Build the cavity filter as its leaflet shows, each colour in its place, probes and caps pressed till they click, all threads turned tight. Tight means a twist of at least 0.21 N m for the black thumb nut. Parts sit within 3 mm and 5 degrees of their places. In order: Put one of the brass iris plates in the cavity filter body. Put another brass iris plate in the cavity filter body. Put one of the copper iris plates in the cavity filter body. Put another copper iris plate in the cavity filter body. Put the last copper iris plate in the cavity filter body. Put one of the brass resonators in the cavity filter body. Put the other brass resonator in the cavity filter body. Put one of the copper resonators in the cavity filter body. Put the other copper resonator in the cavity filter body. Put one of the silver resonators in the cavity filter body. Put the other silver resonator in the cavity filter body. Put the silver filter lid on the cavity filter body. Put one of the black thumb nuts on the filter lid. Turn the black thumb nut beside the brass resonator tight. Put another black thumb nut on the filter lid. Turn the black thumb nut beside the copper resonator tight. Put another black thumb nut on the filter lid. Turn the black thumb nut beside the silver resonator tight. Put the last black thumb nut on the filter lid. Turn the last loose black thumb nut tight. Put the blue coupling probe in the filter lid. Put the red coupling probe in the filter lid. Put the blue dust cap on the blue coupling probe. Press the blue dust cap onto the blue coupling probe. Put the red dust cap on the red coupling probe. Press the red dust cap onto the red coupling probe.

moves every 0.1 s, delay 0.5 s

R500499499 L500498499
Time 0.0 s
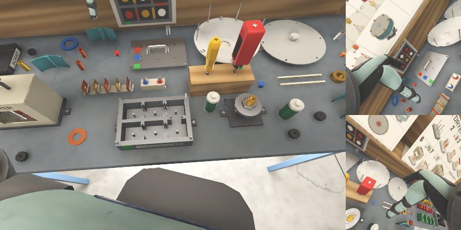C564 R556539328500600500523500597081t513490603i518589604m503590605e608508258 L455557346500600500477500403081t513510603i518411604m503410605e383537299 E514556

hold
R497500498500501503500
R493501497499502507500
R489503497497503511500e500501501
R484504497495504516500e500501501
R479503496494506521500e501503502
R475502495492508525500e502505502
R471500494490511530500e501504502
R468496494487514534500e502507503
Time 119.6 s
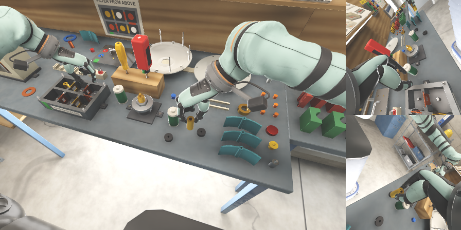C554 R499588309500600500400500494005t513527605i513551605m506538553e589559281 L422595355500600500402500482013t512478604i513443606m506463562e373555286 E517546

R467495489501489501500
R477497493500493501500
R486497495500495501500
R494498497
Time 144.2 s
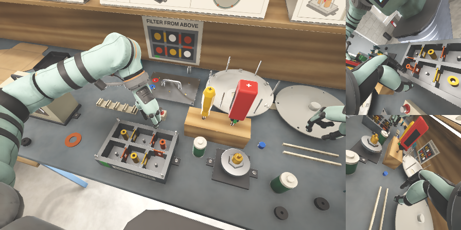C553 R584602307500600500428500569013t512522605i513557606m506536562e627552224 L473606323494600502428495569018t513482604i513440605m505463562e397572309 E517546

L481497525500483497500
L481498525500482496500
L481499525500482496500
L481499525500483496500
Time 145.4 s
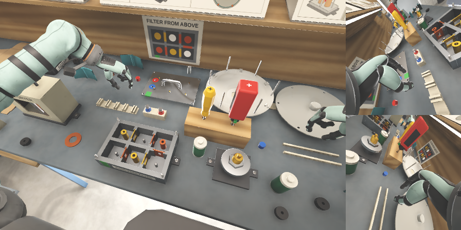C553 R584602307500600500428500569013t512522605i513557606m506536562e627552224 L448604358508600499400508494018t513482604i513440605m505463562e384570298 E517546

L483504526501482499500
L484505527501482500500
L484505527501482502500
L484506526499482503500
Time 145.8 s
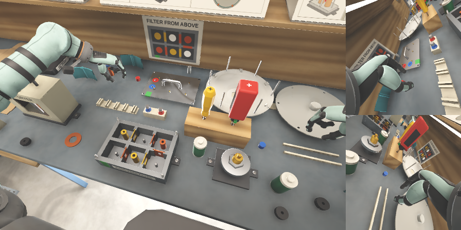C553 R584602307500600500428500569013t512522605i513557606m506536562e627552224 L440605370513599503407514467018t513482604i513440605m505463562e383571297 E517546

L485508525498482503500
L486510525498483503500
L486510523497484504500
L489508517497487504500
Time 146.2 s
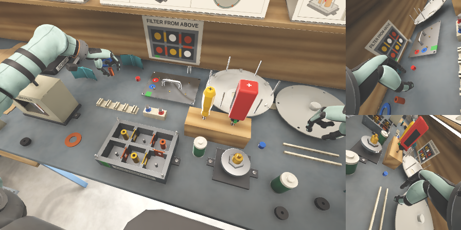C553 R584602307500600500428500569013t512522605i513557606m506536562e627552224 L432607383514599508419515443018t513482604i513440605m505463562e385572299 E517546

L494505511498491503500
L497502505499496502500
L499499501
hold
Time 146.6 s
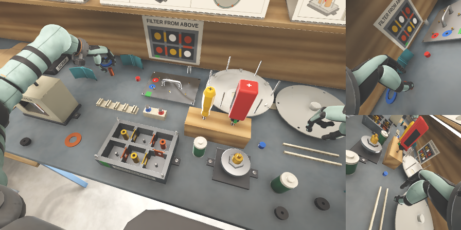C553 R584602307500600500428500569013t512522605i513557606m506536562e627552224 L425612395508599507437511423018t513482604i513440605m505463562e390572304 E517546

hold
hold
hold
L501498498
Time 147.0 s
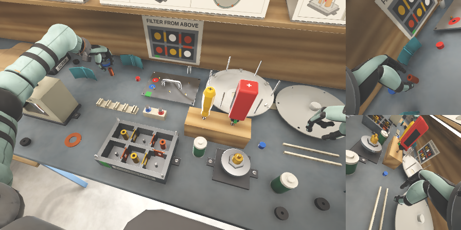C553 R584602307500600500428500569013t512522605i513557606m506536562e627552223 L421615401503600504448505415018t513482604i513440605m505463562e395571308 E517546

hold
L501498499
hold
hold
hold
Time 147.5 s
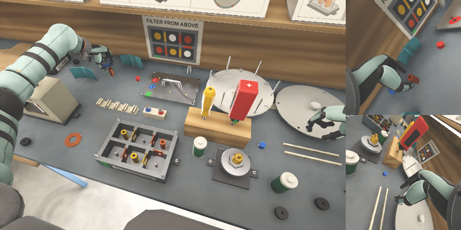C553 R584602307500600500428500569013t512522605i513557606m506536562e627552224 L421615401503600504448505415018t513482604i513440605m505463562e396571308 E517546

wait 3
L500504499498500501500
L501509499497500502500
L501509499497500502500
L500507499
L500503499
hold
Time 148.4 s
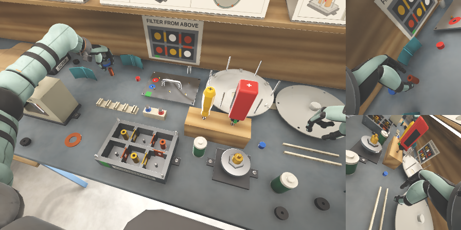C553 R584602307500600500428500569013t512522605i513557606m506536562e627552224 L421615401503600504448505415018t513482604i513440605m505463562e396571308 E517546

hold
Lt500497500i500502500
Lt500495500i500505500
hold
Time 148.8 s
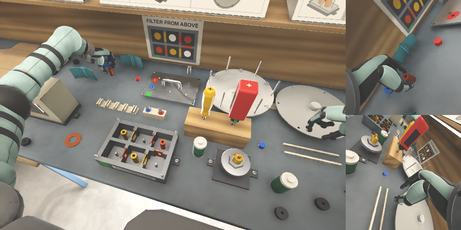C553 R584602307500600500428500569013t512522605i513557606m506536562e627552223 L422620401500600500448500415018t513482604i513440605m505463562e398572310 E517546

Lt500496500i500505500
Lt500496500i500505500
Li500505500
Lt500497500i500505500
Li500501500
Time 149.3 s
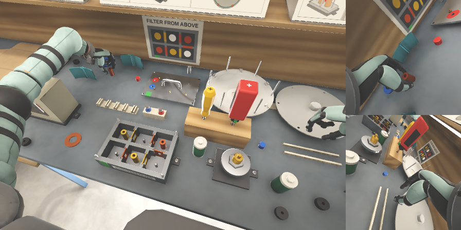C553 R584602307500600500428500569013t512522605i513557606m506536562e627552224 L422620401500600500448500415015t513480604i513441605m505463562e399572310 E517546

Lt500497499i500504498
Lt500494498i501507497m500500497
Li501507498
Lt500493499
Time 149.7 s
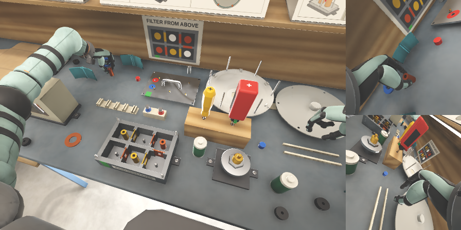C553 R584602307500600500428500569013t512522605i513557606m506536562e627552224 L422620401500600500448500415008t513475604i513447606m505463562e399572310 E517546

Lm500500497
hold
Lt501494498m500500497
L500497498t502492498i501508498
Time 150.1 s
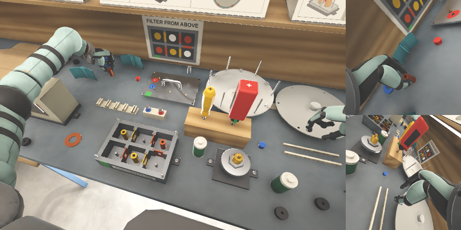C553 R584602307500600500428500569013t512522605i513557606m506536562e627552224 L422620401500600500448500415007t513475604i513449605m505463562e399572310 E517546

L501490494501504499500t501490497i501510497m500500498
L502483489503508498500t501490497m500500498
L503481482504512497500t501489497i501511497m500500498
L504481476504516497500i502511497m500500498
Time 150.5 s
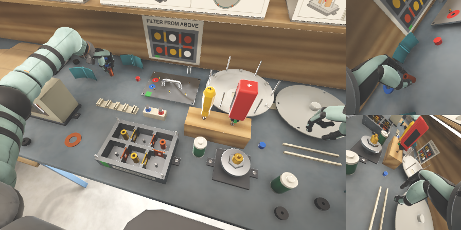C553 R584602307500600500428500569013t512522605i513557606m506536562e627552224 L422620401500600500448500415006t512474605i513449605m505463558e399572310 E517546

L505483473503518497500m500500498
L506485471502518497500i502511496
L507486469501518497500
L507487467500518498500
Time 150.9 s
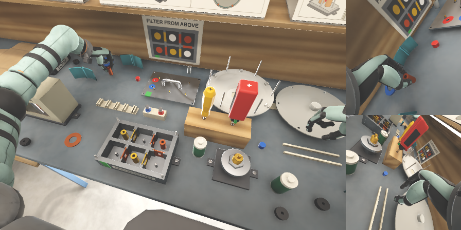C554 R584602307500600500428500569013t512522605i513557606m506536562e627552223 L422616399502600502443503418005t513474604i513449605m505463555e395572307 E517546

L507488465499519500500
L508488463499519501500
L509488462498518502500
L510489461498518503500
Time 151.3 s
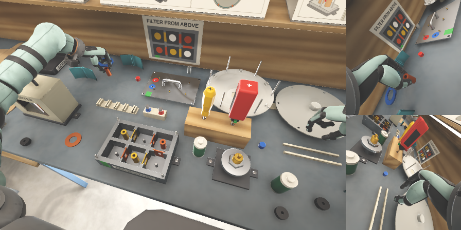C553 R584602307500600500428500569013t512522605i513557606m506536562e627552224 L425609388507600506424509435005t513474604i513450606m505463553e387571301 E517546

L510490461498519503500
L510491460498518503500
L511491459498518504500
L512492459499518504500
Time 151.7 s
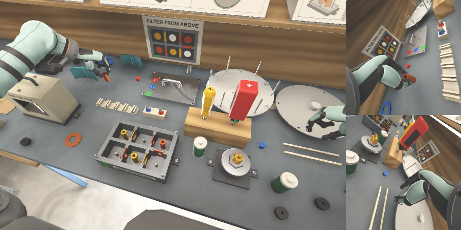C553 R584602307500600500428500569013t512522605i513557606m506536562e627552224 L428604373509600504409510459005t513474604i513450605m505463553e381569294 E517546

L512493459499518504500t502488497i501510497
L511493459499518504500
L512494459499518503500
L512496460500518503500
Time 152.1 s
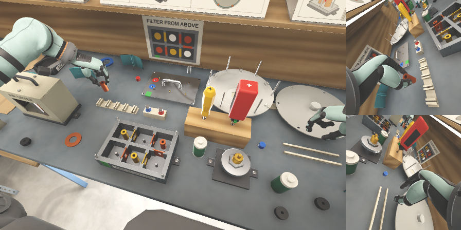C553 R584602307500600500428500569013t512522605i513557606m506536562e627552224 L432601356504600501401504484005t513474604i513450605m505463553e376564289 E517546

L511497462500519503500
L511498463500519502500
L511500465500518501500
L509502467499518501500
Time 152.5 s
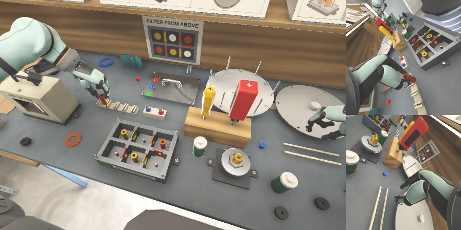C553 R584602307500600500428500569013t512522605i513557606m506536562e627552224 L437598338497600501401497512005t513474605i513449606m505463553e373559286 E517546

L508505471499518500500
L508508475498518498500
L506511479497518497500
L504514483497517497500
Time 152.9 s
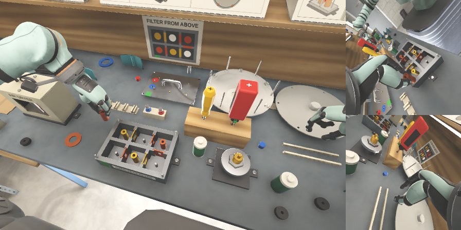C553 R584602307500600500428500569013t512522605i513557606m506536562e627553224 L442597322493600503408493539005t513473605i513449606m505463553e371556284 E517546

L503517488497513497500
L502519493497508498500
L500517496498504499500
L500512498
